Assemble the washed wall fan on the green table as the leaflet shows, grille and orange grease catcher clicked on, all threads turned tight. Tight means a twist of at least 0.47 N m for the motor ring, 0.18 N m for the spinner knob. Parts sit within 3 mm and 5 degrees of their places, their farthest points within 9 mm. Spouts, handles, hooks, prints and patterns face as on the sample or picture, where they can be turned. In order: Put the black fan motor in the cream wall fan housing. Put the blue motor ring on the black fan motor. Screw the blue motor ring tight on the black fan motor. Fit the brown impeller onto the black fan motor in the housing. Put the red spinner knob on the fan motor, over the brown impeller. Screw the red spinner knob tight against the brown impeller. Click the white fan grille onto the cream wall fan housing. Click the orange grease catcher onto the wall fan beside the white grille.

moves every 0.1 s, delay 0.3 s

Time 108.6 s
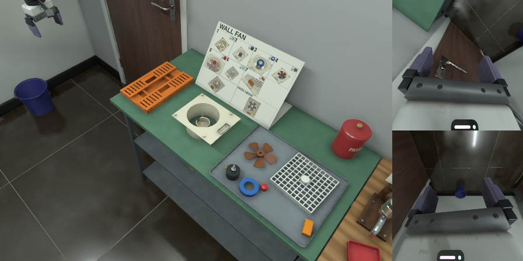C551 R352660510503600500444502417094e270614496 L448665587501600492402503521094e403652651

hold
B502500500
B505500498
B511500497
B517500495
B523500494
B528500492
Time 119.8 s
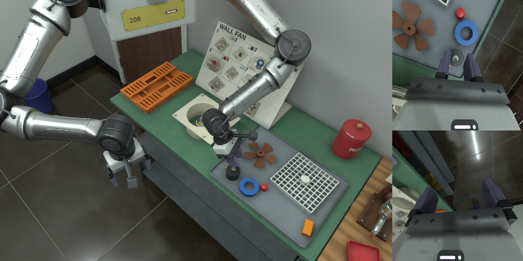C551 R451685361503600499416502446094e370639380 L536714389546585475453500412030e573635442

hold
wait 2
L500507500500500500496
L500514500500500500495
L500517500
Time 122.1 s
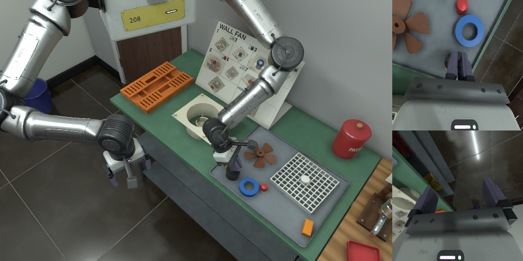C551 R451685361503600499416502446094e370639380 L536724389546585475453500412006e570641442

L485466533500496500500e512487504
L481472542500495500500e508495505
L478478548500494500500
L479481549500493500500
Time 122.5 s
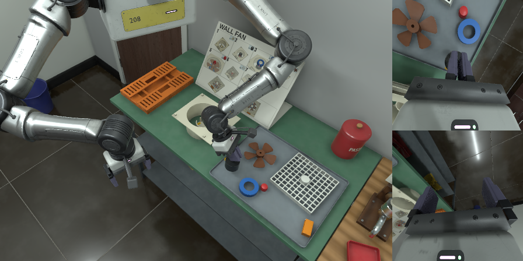C551 R451685361503600499416502446094e370639380 L534711394547585476454500411006e575634443

L478485550500493500500e497510503
L477489551500494500500e491504493
L476493551500494500500e484497482
L477496551501493500500e477495476
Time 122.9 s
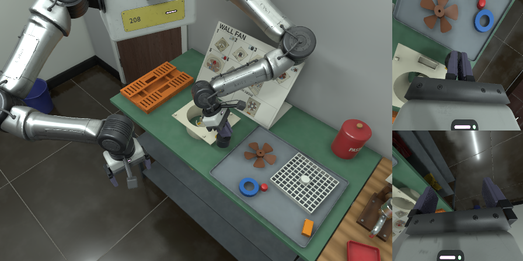C551 R451685361503600499416502446094e370640380 L526700413548585479461500408006e577634445

L478498550501493500500e472498475
L479500546500494500500e469501476
L486505532500496499500e476507486
L493510517e487510496
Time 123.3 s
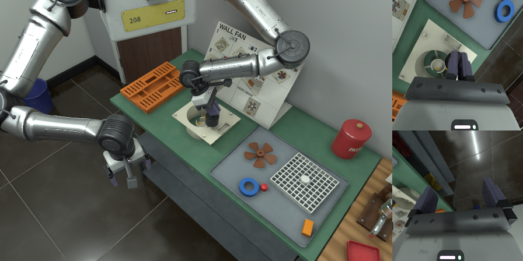C551 R451685361503600499416502446094e370640380 L515697437550585485471500404006e568634437

L497508507501499500500
L498504503
hold
hold
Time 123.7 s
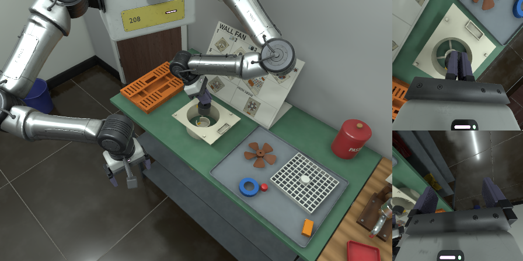C551 R451685361502600499416502446094e370639380 L510699449552585487476499403006e562637433

hold
hold
hold
L500510501500499500500
L500521502
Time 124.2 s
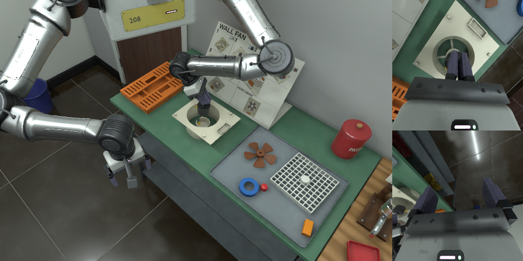C551 R451685361503600499416502446094e370639380 L510700450551585487476500403006e561638434

L499527502
L499529501
L499527500
L500523501
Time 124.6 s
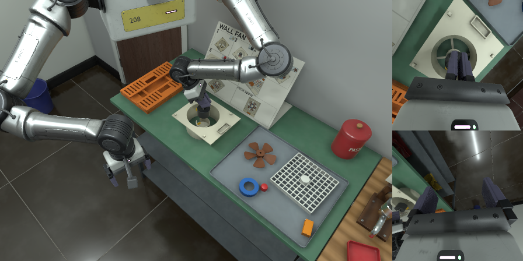C551 R451685361503600499416502446094e370639380 L510706450551585488477500403006e561640435

L500517500
L500512500
L500506500
hold
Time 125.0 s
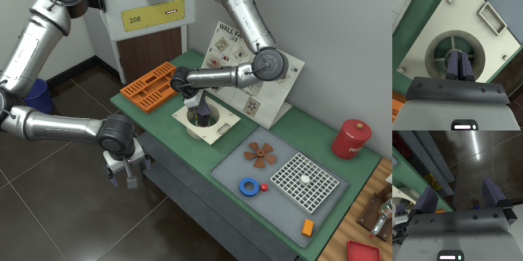C551 R451685361503600499416502446094e370639380 L510717450552585488477500403006e559646437

hold
L500504500
L500509500
L499510500
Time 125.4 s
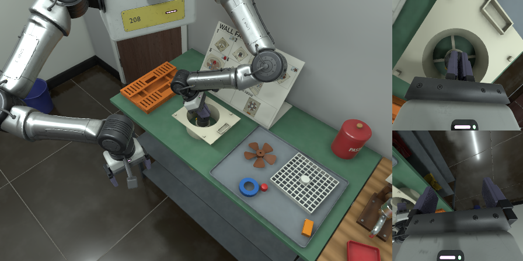C551 R451685361503600499416502446094e370639380 L510720450551585488477500403006e558648438

L499508500500500500510
hold
L500501500
hold
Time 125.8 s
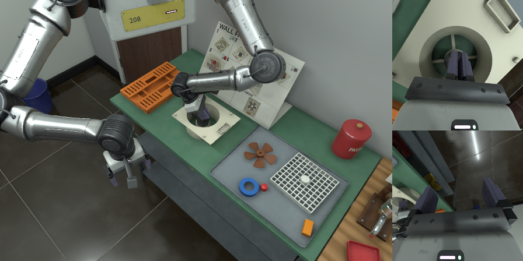C551 R451685361503600499416502446094e370639380 L509724450551585488477500403006e557649438

hold
hold
L500498500500500500505
L500488500
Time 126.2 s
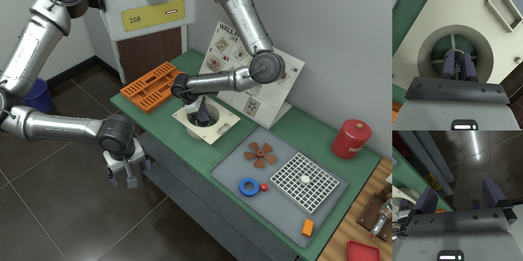C551 R451685361503600499416502446094e370639380 L509724450551585488477500403016e557650439

L501476499500499501512
L504467493500497502500e512478493
L509466485500495503518
L515477471500492506500
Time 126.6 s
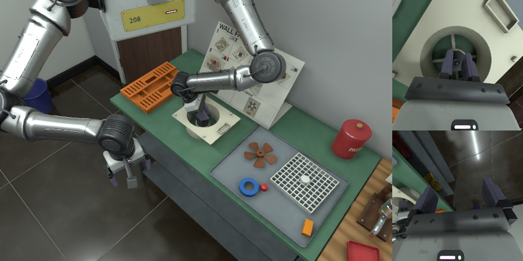C551 R451685361503600499416502446094e370639380 L509721450551585488477500403026e558649438

L522492461501488508521
L525500455500486510500
L524502453500485511518
L524503453500486510500
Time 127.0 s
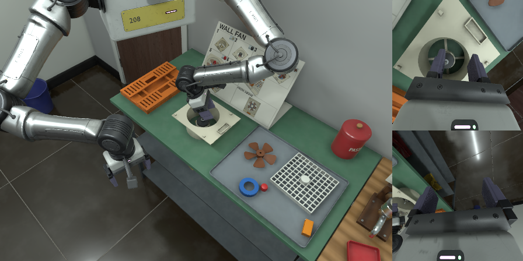C551 R451685361503600499416502446094e370639380 L514709441546589493486499401053e566638437

L524504453499486510511
L524507454498486510500
L524509454498486510504e506497505
L524511454498486510500e502501502
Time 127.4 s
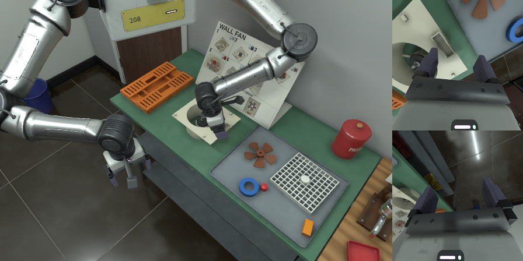C551 R451685361503600499416502446094e370639380 L525710421533594502508499400080e577630443

L523513454497486510500e498507501
L523516456496486509500e494510498
L522517456496486509500
L521518457496487508500
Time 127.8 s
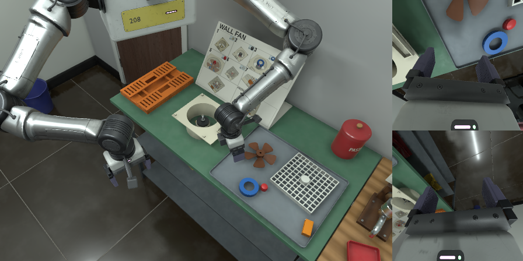C551 R451685361503600499416502446094e370640380 L536715398515599505532500405087e580630446

L519517461496488507500
L511517475497492505500
L505515489
L501511497500499501500
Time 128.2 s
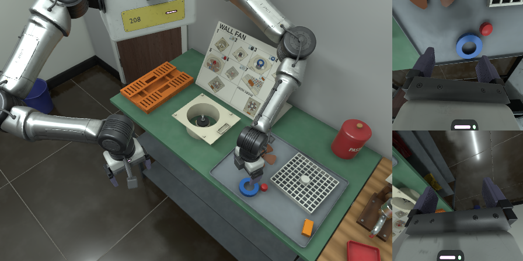C551 R451685361503600499416502446094e370640380 L545722382503600502549500413087e577634444

L500505498
L499502499
hold
L499501501
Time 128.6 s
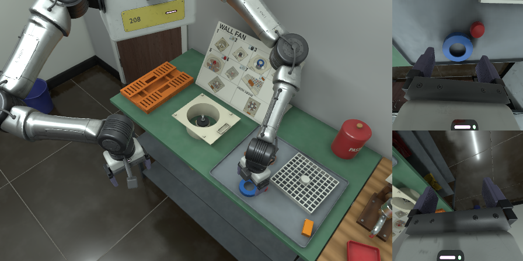C551 R451685361502600499416502446094e370640380 L548727376499600500554501416087e572639443

hold
hold
hold
L500512500500500500497
L500523501500500500488
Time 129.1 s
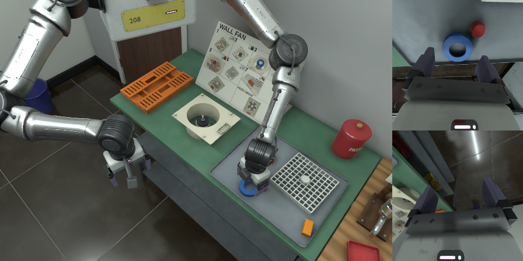C551 R451685361503600499416502446094e370640380 L547727376500600500554500416087e571639442

L499525501
L500520500
L501511500
hold
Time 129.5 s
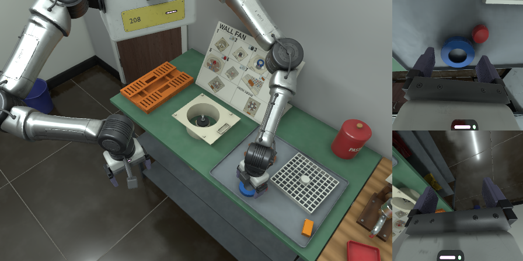C551 R451685361502600499416502446094e370640380 L547734377499600500554501416087e569642442

hold
L500500500500500500489
hold
L500500500
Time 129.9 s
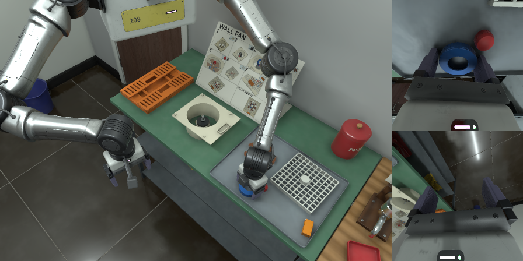C551 R451685361503600499416502446094e370640380 L547738377500600500554500416075e566646442

hold
L500500500500500500494
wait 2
R510503503497497497496 L500488500e507490499
R522506507493494493489 L501476500500498500500e515482500
R536510511489490489500 L506467501500489500500
R545513514486487487480 L509466503500478500500
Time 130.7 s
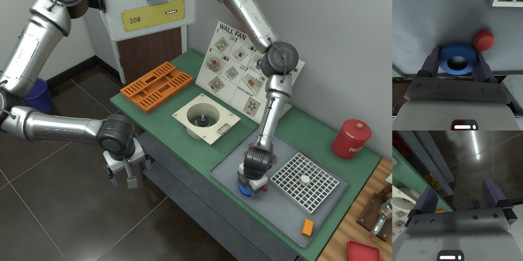C551 R451685361503600499416502446094e370640380 L547738377500600500554500416069e566646442

R552514516484485485500 L513472505500467500500
R555514517483484483479 L516482506501460500500
R556513517483484482500 L517487506501457500500e512493510
R556513518483484482488 L516488505500456500500e512493510
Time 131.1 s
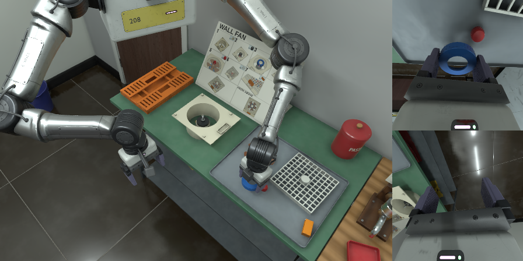C551 R465689365518597485425504434086e375645381 L549725377500600500567500426069e574638444

R557513519486484480500 L517489505500455500500e512495511
R556513520489484478491 L517491506500456500500e511497512
R549511518491486479500 L515493505500461500500e508498510
R543510516493488482500e518536533 L513496505500466500500e506500508
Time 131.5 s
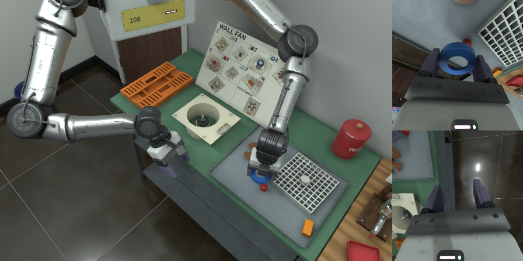C551 R489695372546583470444502417056e386656385 L556718379500600500598500479069e580634448

R540510515493488483494e520543545 L512497504500466500500e506500508
R540511516493488483500e522534538 L515498506501462500500e506501509
R537508514493489484497e523521526 L517498505500458500500e506501510
R529506509495492487500e520513518 L517498504500456500500e506501510
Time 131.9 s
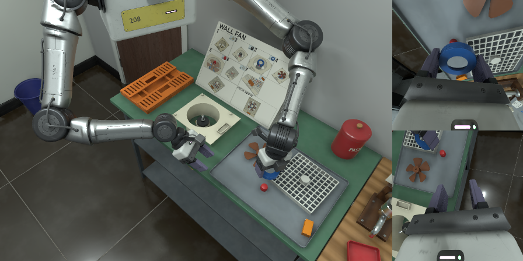C551 R511700379574561473463503407047e395668394 L563715381500600500593500538069e584634453

R518504506497495492500e513508512 L516498506500457500500e506501510
R508502503498498496500e506504505 L515500506500459500500e505502509
Re502501502 L514500505500463500500e504501508
L511499503500472500500
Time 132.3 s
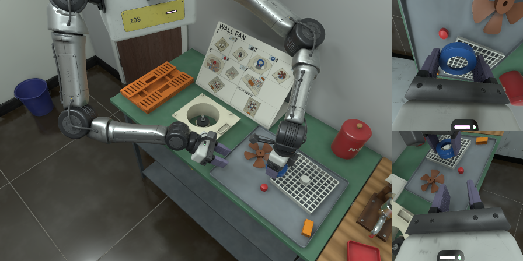C551 R526704386589541481479501402038e404679406 L570714384500600500554500584069e586634456

L506499502500482500500
L502500501500492500500
L500500500500498500500
L500500500
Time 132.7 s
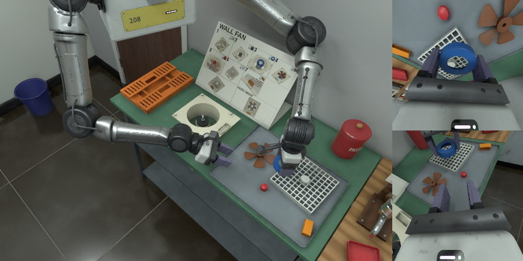C551 R528704387591537482481500402038e406679408 L576714386500600500504500600069e588635460

hold
B499500500
B494497500
B485493500
B475490500
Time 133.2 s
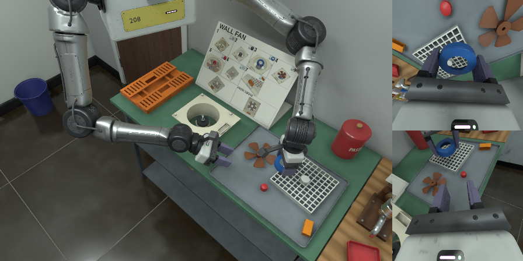C551 R528704387591537482481500402038e406679408 L576714386500600500496500600069e588635460

B466486500
B459483499
B452480499
B446477500
